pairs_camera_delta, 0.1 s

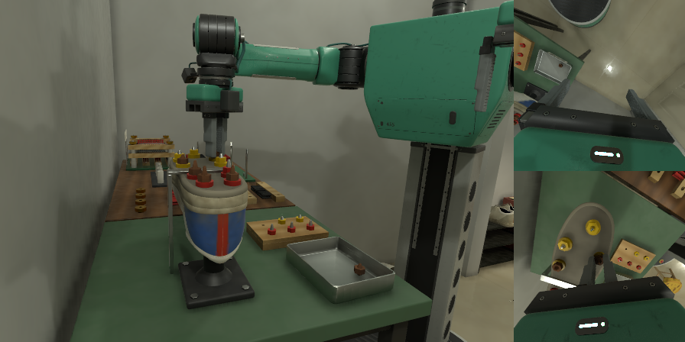R -81 -41 621, -4 98 21, 57 -15 81, 15. L 348 -82 391, -3 98 22, 69 18 -70, 110. Camera 286, 4 -98 -21

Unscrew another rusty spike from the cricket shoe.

R: position x=+0 y=+0 z=+0 rotation rx=+1.1 ry=-29.0 rz=-6.3 grip=-15 | L: position x=+0 y=+0 z=+0
